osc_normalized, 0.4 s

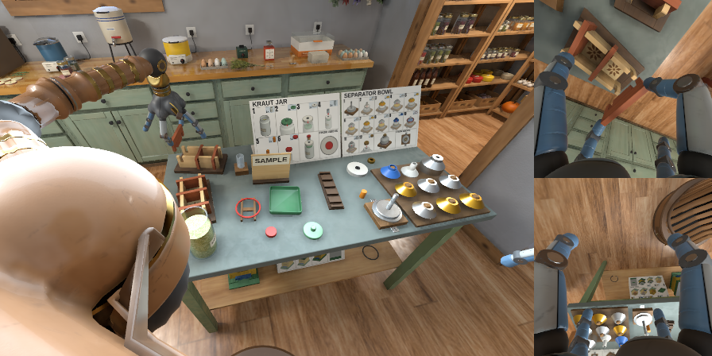R 584 -343 231, 0 0 -100, 0 100 0, 195, tips 0 -110 179, 109 0 179, 0 109 179, -109 0 179. L 496 836 183, 5 12 -99, -84 -54 -11, 106, tips 0 62 179, 116 0 177, 0 -63 179, -127 0 173. Base. Head 37 44. Camera 100 52 684, 57 44 -70, 61 -79 0

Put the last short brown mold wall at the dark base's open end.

[0.000, 0.000, 0.000, 0.000, 0.000, 0.000, -1.00, 0.000, 0.000, 0.000, 0.000, 0.000, 0.000, 0.000, 0.000, 0.000, 0.000, 0.000, 0.000, -0.003, -0.001, -0.204, 0.000, -0.005, 0.048, 0.07, 0.000, 0.000, 0.000, 0.000, 0.000, 0.000, 0.000, 0.000, 0.000, 0.000, 0.000, 0.000, 0.000, 0.000, 0.000, 0.000, 0.000]
